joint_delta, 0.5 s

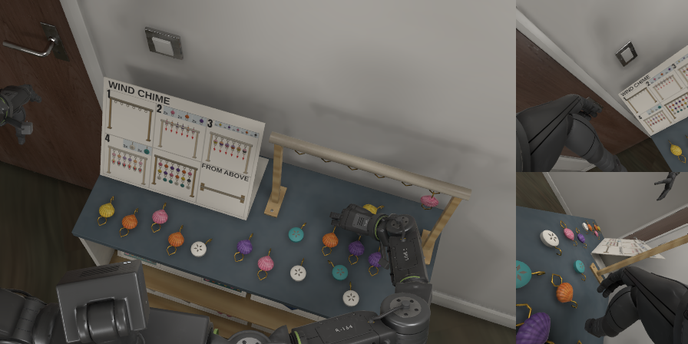R joints 78 70 -111 74 -19 47 54, 512 -385 843, 37 13 -92, 14 97 19, 43, tips 13 11 105, 20 67 105, 5 67 106, -9 33 55, -18 33 50. L joints -9 124 33 107 108 -66 36, 478 308 1237, 0 0 -100, -100 0 0, 81, tips 13 10 103, 18 -89 104, 3 -90 105, -11 -90 102, -24 -88 86. Torso joints 722. Base. Camera -169 -264 2455, 44 7 -90, 15 -99 0

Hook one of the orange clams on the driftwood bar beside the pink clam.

R566398385481374523771500t500500500i500500500m500501500r500500499l500500500 L501499500501500500500500 B500500500
